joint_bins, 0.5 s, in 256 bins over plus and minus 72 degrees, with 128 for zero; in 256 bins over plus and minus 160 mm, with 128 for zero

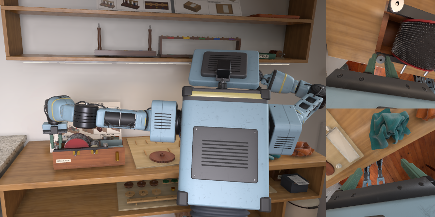R joints 138 49 -85 120 -64 102 -106, 381 -205 279, 0 0 -100, 0 -100 0, 110. L joints 97 119 -81 74 99 -86 155, 126 795 130, 0 1 -100, 33 -95 -1, 25. Torso joints 434. Base. Camera -1116 146 654, 97 9 -24, 10 -99 2

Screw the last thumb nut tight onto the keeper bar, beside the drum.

128 128 128 128 128 128 128 255 129 128 128 128 128 128 90 45 128 128 128 128
